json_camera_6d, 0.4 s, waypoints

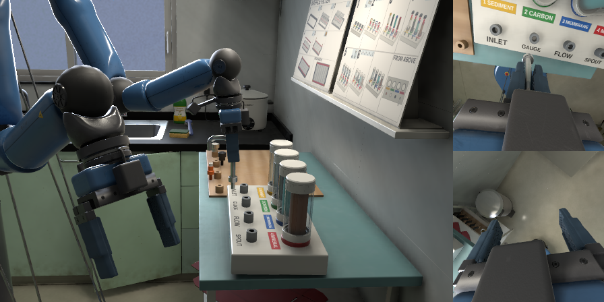R -114 133 542, 34 94 -4, -64 20 -75, 94. L 17 11 1023, 9 95 29, 4 29 -96, 16. Base. Camera 486, 2 -96 -28
{"right": {"position": [-0.114, 0.133, 0.542], "rotation": [0.692, -0.278, -0.666, -0.635, 0.203, -0.745], "gripper": 0.094}, "left": {"position": [0.017, 0.011, 1.023], "rotation": [0.995, -0.096, 0.016, 0.043, 0.287, -0.957], "gripper": 0.016}, "base": [0.000, 0.000, 0.000]}

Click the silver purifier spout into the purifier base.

{"right": {"position": [-0.114, 0.133, 0.541], "rotation": [0.692, -0.278, -0.666, -0.635, 0.204, -0.745], "gripper": 0.094}, "left": {"position": [0.051, 0.058, 0.868], "rotation": [0.997, -0.076, 0.001, 0.022, 0.275, -0.961], "gripper": 0.009}, "base": [0.000, 0.000, 0.000]}
